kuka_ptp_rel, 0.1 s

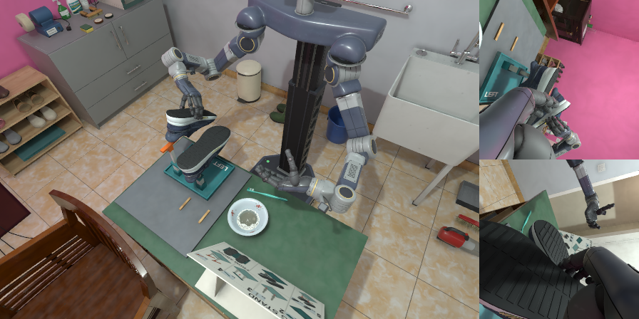R joints 69 49 -50 102 94 -92 -89, 462 -248 277, 56 18 -81, -14 98 12, 86, tips 15 -3 124, 21 100 126, 5 97 125, -12 97 122, -27 94 108. L joints 55 49 -50 66 130 -88 68, 524 210 368, -16 -81 57, -54 55 63, 96, tips 15 11 123, 21 -105 124, 4 -106 125, -13 -106 122, -28 -103 103. Torso joints 680. Base. Camera 954 458 1039, -45 -40 -80, -62 78 -5

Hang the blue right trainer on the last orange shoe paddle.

R: PTP_REL {A1 -2.62, A2 2.02, A3 0.41, A4 -3.37, A5 0.25, A6 0.26, A7 0.36}
R: GRIP(71.6)
L: PTP_REL {A1 0.02, A2 -0.01, A3 0.00, A4 0.05, A5 -0.01, A6 0.01, A7 0.02}
